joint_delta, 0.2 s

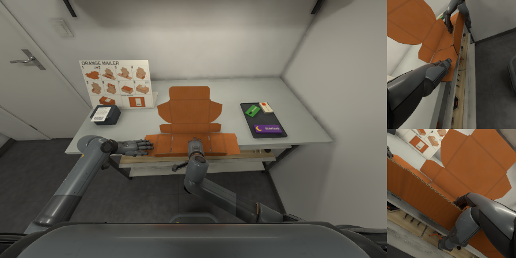R joints 5 20 -61 108 -34 -71 71, 450 3 826, 24 0 -97, 97 1 24, 80, tips 16 -1 124, 28 94 125, 6 96 124, -17 95 121. L joints -14 39 -2 119 57 -72 -39, 424 307 820, -3 7 -100, -62 78 8, 28, tips 57 -103 74, 33 -143 96, 6 -153 101, -22 -144 97. Torso joints 697. Base. Head 0 52. Camera 123 -2 1445, 62 0 -79, 0 -100 0

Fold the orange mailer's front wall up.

R520475531496606458437499t500501500i500500500m500499501r500500500 L519508476481484477513485t500500500i500500500m500520517r500501500 T499 B500500500 E500500
